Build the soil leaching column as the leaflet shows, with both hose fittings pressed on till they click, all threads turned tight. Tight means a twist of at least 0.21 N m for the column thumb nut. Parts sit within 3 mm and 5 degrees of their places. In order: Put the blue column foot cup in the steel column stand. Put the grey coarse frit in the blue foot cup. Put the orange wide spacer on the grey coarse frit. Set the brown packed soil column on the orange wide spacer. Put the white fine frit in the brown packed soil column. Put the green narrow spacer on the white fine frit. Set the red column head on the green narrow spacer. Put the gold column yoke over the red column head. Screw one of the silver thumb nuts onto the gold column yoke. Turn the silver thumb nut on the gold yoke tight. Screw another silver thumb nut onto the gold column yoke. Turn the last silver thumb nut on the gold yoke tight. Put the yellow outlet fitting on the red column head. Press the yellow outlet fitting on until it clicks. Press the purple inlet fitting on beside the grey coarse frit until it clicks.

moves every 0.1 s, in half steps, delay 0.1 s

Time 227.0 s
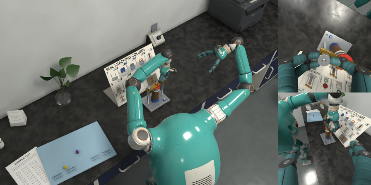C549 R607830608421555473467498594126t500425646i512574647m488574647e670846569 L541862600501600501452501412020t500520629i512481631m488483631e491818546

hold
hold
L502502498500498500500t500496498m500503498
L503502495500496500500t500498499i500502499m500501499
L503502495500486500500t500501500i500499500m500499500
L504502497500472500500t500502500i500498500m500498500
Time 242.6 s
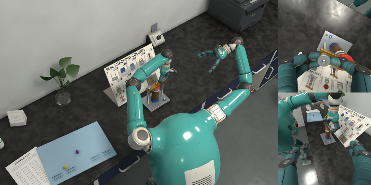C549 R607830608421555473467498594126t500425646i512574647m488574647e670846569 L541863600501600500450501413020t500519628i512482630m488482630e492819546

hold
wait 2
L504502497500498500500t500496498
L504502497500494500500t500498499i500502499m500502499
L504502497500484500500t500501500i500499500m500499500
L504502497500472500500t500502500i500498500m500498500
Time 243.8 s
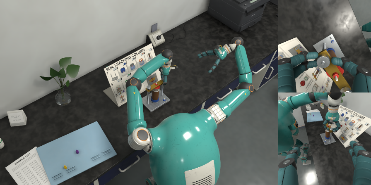C549 R607830608421555473467498594126t500425646i512574647m488574647e670846569 L542863599501600501515501401030t500524628i512477630m488477630e492818546

L500500502500392498500
L500500502500394498500
L500500500502394500500i500499500
L500500500502394500500t500500501
L500500502500394498500m500499500
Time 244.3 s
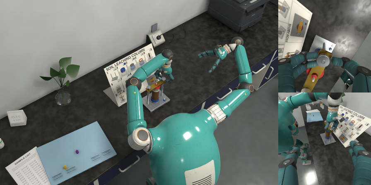C549 R607830608421555473467498594126t500425646i512574647m488574647e670846569 L543864600501600501591500459031t500525628i512477630m488477630e492817545

L500500502500394498500t500500501
L500500502502394498500
Re500500500 L498500502502394498500e501484496
L498498500500394498500
L500498500500394500500
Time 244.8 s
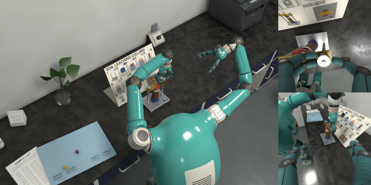C549 R607830608421555473467498594126t500425646i512574647m488574647e670846569 L542863600501600501579498562032t500525630i512476630m488476630e492813545

L500500500500394500500
L500500500502394498500
L496500501502394498500
L498500500500394498500
L500500500500394498500
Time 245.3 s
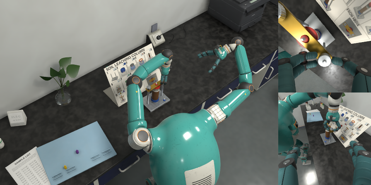C549 R607830608421555473467498594126t500425646i512574647m488574647e670846569 L542863600501600501491499600032t500525630i512476630m488476630e493811544

L500500500502394500500
L498500500502394500500
L498500500500394498500
L498500498500394498500
L500500498502394498500e505478493
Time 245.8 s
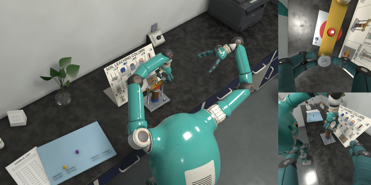C549 R607830608421555473467498594126t500425646i512574647m488574647e670846569 L542863600500600500412500547032t500525630i512476630m488476630e494808543

L500500500502394498500
L500498500502394498500
L500502498500400498500
L500500498500438498500
L500498500500478500500
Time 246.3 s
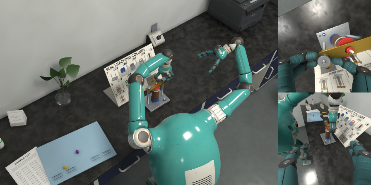C549 R607830608421555473467498594126t500425646i512574647m488574647e670846569 L542864600501600500407501464032t500525630i512476630m488476630e495804541

hold
L500500500500500500500
hold
Lt500496500i500504500m500504500
L500500500500502500500t500495500i500505500m500505500
L500500500500506500500
L500500500500508500500t500497500i500505500m500505500
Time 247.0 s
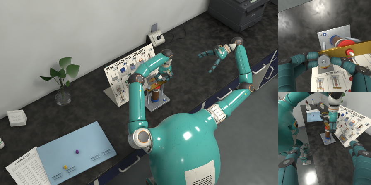C549 R607830608421555473467498594126t500425646i512574647m488574647e670846569 L542863600501600500407501464024t500521630i512480630m488479631e495804541

L500500500500512500500t500503500i500505500m500501500
L500500500500528500500
L500502500500548500500t500498498i500502499m500503499
L498502500500570502500t500490495i500507496m500509496
L498500502498584502500t500485492i500510494m500512494
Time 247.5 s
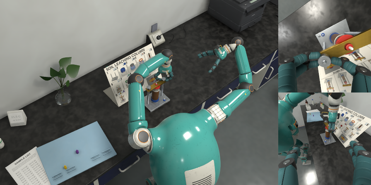C549 R607830608421555473467498594126t500425646i512574647m488574647e670846569 L542864600501600501400501499021t500521629i512483630m488482630e494805542

L500500502498592502500t500488494i500509495m500510495
L500498502500594502500t500488494i500510495m500511495
L500498502500594500500t500486493i500511495m500513495
L502498502498592500500t500487493m500512495
L502500502500592502500t500486493
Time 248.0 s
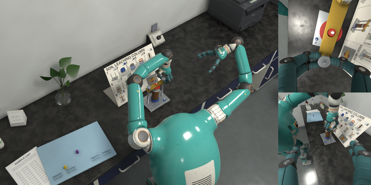C549 R607830608421555473467498594126t500425646i512574647m488574647e670846569 L542864600501600500434500576019t500519629i512484630m488482630e493809543

L502500502500594502500t500485491i500513494m500514493
L504500501498594502500t500483490i500514493m500516492
L504500501498594502500
L504500499500594502500
L504500499500590500500
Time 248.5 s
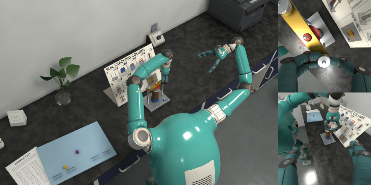C549 R607830608421555473467498594126t500425646i512574647m488574647e670846569 L542864600500600501516499599019t500519629i512484630m488482630e493812544

L504500499500574500500
L504500499500560502500
L504500497500552502500
L504500497500550500500
L504500497500548500500
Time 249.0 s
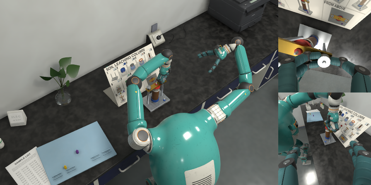C549 R607830608421555473467498594126t500425646i512574647m488574647e670846569 L542864600501600501563498577019t500519629i512484630m488482630e492813544

L504500497500548502500
L504500497498550502500
L504500497498550500500
L504500497500550500500
L503500495500548500500
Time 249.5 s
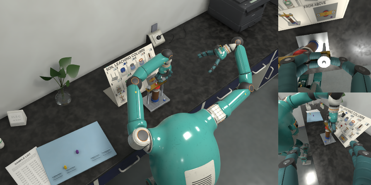C549 R607830608421555473467498594126t500425646i512574647m488574647e670846569 L542864600501600501593498537018t500519629i512484630m488482630e492815545

L503500495500548502500
L503500495500550502500
L503500495500550500500
L503500495500550500500
L501500496500550502500
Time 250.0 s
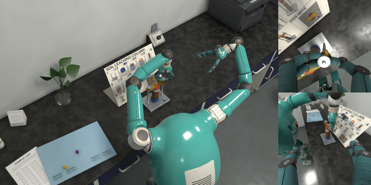C549 R607830608421555473467498594126t500425646i512574647m488574647e670846569 L542864600501600501600499493019t500519628i512484630m488482630e492816545

L501500496498550502500
L501500496498548500500
L501500496500550500500
L501500496500550500500
L501500496500548500500
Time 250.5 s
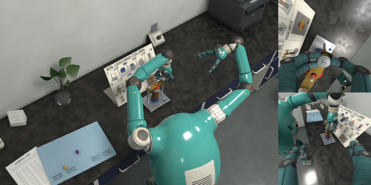C549 R607830608421555473467498594126t500425646i512574647m488574647e670846569 L542864600501600501589499454019t500519629i512484630m488482630e492817545

L501500496500538502500
L500500500500492500500
Li500516491
hold
hold
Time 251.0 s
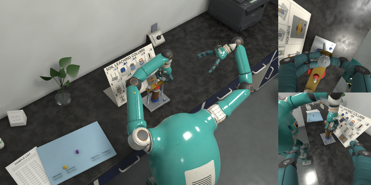C549 R607830608421555473467498594126t500425646i512574647m488574647e670846569 L542864600502600501584499446019t500519629i512483630m488483630e492817545

hold
Lt500487493i500512494m500512494
Lt500496498i500504498m500504498
Lt500501500i500499500m500499500
Lt500502500i500498500m500498500
Lt500503500i500497500m500497500
Lt500504500i500496500m500497500
Lt500505501i500495500m500495500
Lt500503500
Lt500501500i500498500m500498500
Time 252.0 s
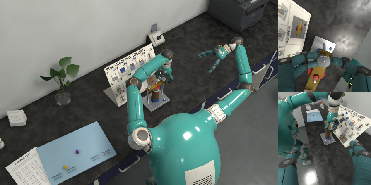C549 R607830608421555473467498594126t500425646i512574647m488574647e670846569 L542864600502600501584499446032t500526629i512477631m488476631e492817546

hold
L500496500
L500478500
L495460495502500500500
L474458475510496501500
L451468454518492501500
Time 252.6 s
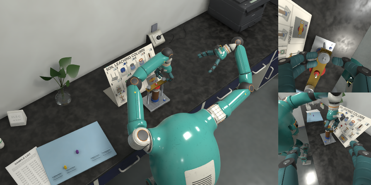C549 R607830608421555473467498594126t500425646i512574647m488574647e670846569 L542859600502600502584500446032t500525629i512476631m488476631e492815545

L431480439524490501500
L419490431526490500500
L415496429528488500500
L414500433526488500500
L412502436524488501500
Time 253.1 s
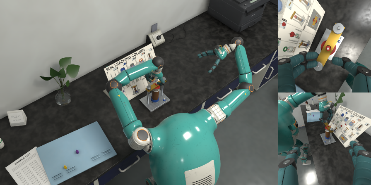C549 R607830608421555473467498594126t500425646i512574647m488574647e670846569 L521854583499596528589513457032t500525629i512476631m488476631e455809528

L408502438524486501500
L409504440522486501500e414502403
L407508441518486499500e423506396
L409510440514484500500e432508392
L411512440510482501500
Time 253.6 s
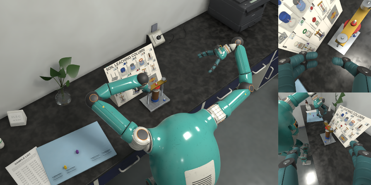C549 R607830608421555473467498594126t500425646i512574647m488574647e670846569 L498855568494589546594521471032t500525629i512476631m488476631e436811507

L412512438504482501500
L412516436500482502500
L414518435496480503500
L416518437492480503500
L418518437490480503500
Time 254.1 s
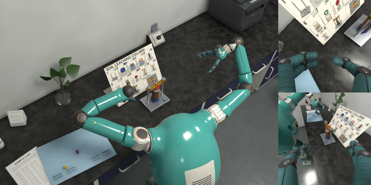C549 R607830608421555473467498594126t500425646i512574647m488574647e670846569 L474859551485586548597523489032t500525629i512476631m488476631e425814478

L418520433488480504500
L417522431486480504500
L419522431486478502500
L423524428488478502500
L425526426488480502500
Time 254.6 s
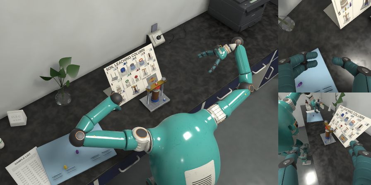C549 R607830608421555473467498594126t500425646i512574647m488574647e670846569 L452865533475590535597525505032t500525629i512476631m488476631e426815451

L428526421490482501500
L430528419492480499500
L434530418496482499500
L436532416495482497500e557494419
L439532414495482495500e557498429
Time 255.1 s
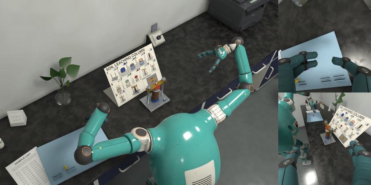C549 R607830608421555473467498594126t500425646i512574647m488574647e670846569 L431873510470593523594525522032t500525629i512476631m488476631e441812421

L441532413497484490500e556498440
L441532413494484489500e550498451
L439532414494484487500e539498464
L439534414492484485500e529498476
L439534414492482483500e516498488
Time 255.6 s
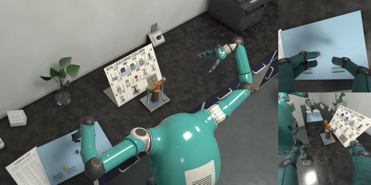C549 R607830608421555473467498594126t500425646i512574647m488574647e670846569 L416881489476596515592518534032t500525629i512476631m488476631e451812410

L440534416489482479500e502502498
L440532416489484479500e491502505
L444530421489486481500e485502510
L452526430490486483500e482504515
L464520448492490487500
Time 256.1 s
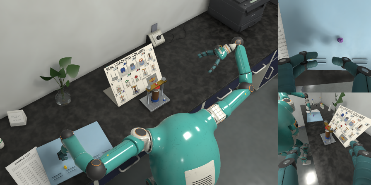C549 R607830608421555473467498594126t500425646i512574647m488574647e670846569 L400890466493600505588504547032t500525629i512476631m488476631e452812410

L475512465495492491500
L487506482
L495504495
hold
hold
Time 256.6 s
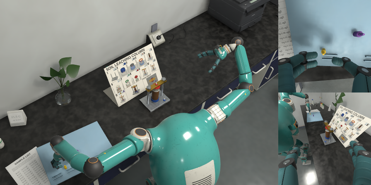C549 R607830608421555473467498594126t500425646i512574647m488574647e670846569 L395893458500600500586500552032t500525629i512476631m488476631e449813412

hold
L498510500498500498500t500498500
L498522500496500499500t500494499i500504499m500504499
L498528500t500496501i500503500m500503500
L500528500t500496499i500504499m500504499
L500526500t500490495i500509496m500509496
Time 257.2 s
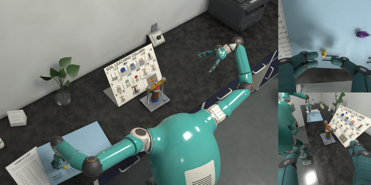C549 R607830608421555473467498594126t500425646i512574647m488574647e670846569 L394898458501600498586500552025t500521629i512479630m488478630e446813414

L502526500t500501500i500501500m500501500
L500524500t500495498i500506498m500506498
L500522500t500505503i500498502m500498502
Lt500502502i500498502
L500504500i500497502m500497502
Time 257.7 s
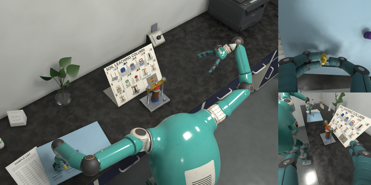C549 R607830608421555473467498594126t500425646i512574647m488574647e670846569 L394904458501600498585500552017t500518628i512483629m488483629e445813416

hold
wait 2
Lt500494500i500505500m500505500
hold
hold
Lt500497500i500505500m500505500
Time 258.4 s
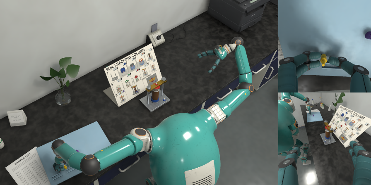C549 R607830608421555473467498594126t500425646i512574647m488574647e670846569 L394904458501600499586500552015t500516629i512484631m488484631e445813416

Lt500498500i500505500m500505500
Lt500498500i500505500m500505500
Lt500502500i500505500m500499500
Li500505500
Li500505500
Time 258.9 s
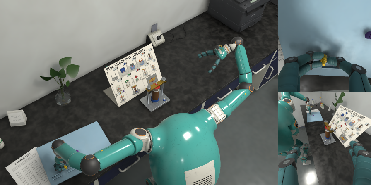C549 R607830608421555473467498594126t500425646i512574647m488574647e670846569 L394904458501600499586500552007t500514630i512491631m488488631e445813416

Lt500498499i500500499m500502499
Lt500496498i500500498m500504498
Li500500499m500504499
L500494500
L500482500t500497499m500503499e503504493
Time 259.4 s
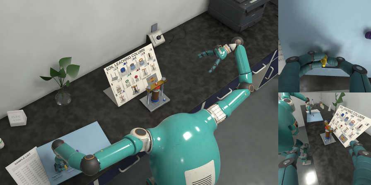C549 R607830608421555473467498594126t500425646i512574647m488574647e670846569 L394904458501600499586500552006t500513629i512493629m488488630e445813416

L500474500i500502499m500504498
L500472500t500497499
L500478500t500496499i500503499m500505498
L500488500
hold
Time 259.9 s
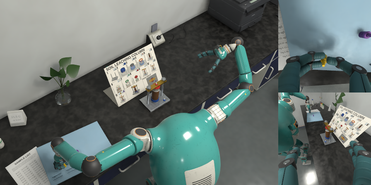C549 R607830608421555473467498594126t500425646i512574647m488574647e670846569 L394898458500600499586500552004t500513629i512494630m488488631e446813414

Lt500496498m500506498
Lm500506497
L509498509500502498500t500495498i500502499
L523492521500504498500m500506497
L540484539500508500500
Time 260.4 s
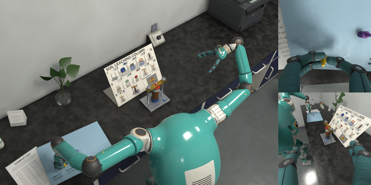C549 R607830608421555473467498594126t500425646i512574647m488574647e670846569 L396898460501600498586500551003t500512629i512494630m488488631e447813414

L556476553500510500500e507498493
L568472563502512500500m500507496e505500495
L572470569502514500500e500498502
L575470570500516500500t500495497i500502499e493498509
L577470574502516500500e486500514
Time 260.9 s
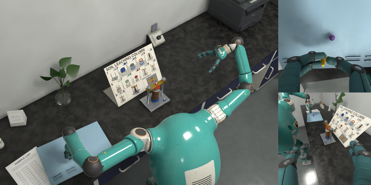C549 R607830608421555473467498594126t500425646i512574647m488574647e670846569 L413891475500600499591500541003t500512629i512494630m488488631e447812414

L577470572502514498500e479504521
L575470572502514498500e470506531
L575470572502514498500e465506537
L577470572502514498500e458506548
L577470570500514498500e454508559
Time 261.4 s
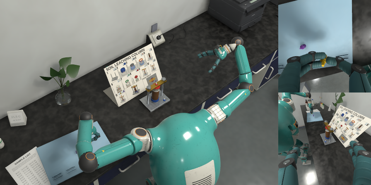C549 R607830608421555473467498594126t500425646i512574647m488574647e670846569 L431883492500600499596500529003t500512629i512495630m488488631e441813420

L577470572500516500500
L577470572502516500500
L577470574502514498500
L577470574502514498500
L577470572500514498500
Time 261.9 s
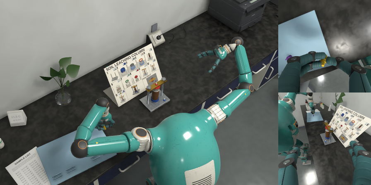C549 R607830608421555473467498594126t500425646i512574647m488574647e670846569 L454874513500600499599500514003t500512629i512495630m488488631e426815447

L577470570500514500500i500502500m500508495
L577470572502516500500
L579470572502516498500e502496625
L579472572500514498500e516488625
L577472570500514500500
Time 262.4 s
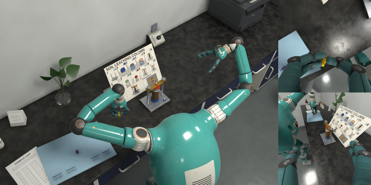C549 R607830608421555473467498594126t500425646i512574647m488574647e670846569 L475866532501600499600499500003t500512629i512495630m488488631e425815482

L575472572502514500500
L575472572502514500500
L575472570502516500500
L577474572502516500500e560482593
L577476574502516500500e567480585
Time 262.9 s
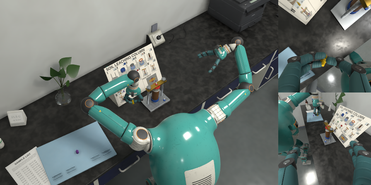C549 R607830608421555473467498594126t500425646i512574647m488574647e670846569 L496858551501600500599499486003t500512629i512495630m488488631e438812511

L575478574502516500500
L573484576500514500500
L572486579502514500500
L570492579502516502500
L565498576502516502500
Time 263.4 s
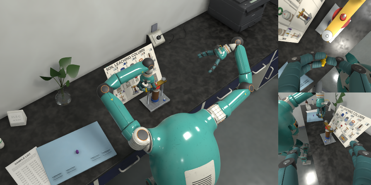C549 R607830608421555473467498594126t500425646i512574647m488574647e670846569 L516853572501600499596499472003t500512629i512495630m488488631e459810531

L558504570502514500500
L545508558502510500500
L530508542502508500500
L516504526
hold
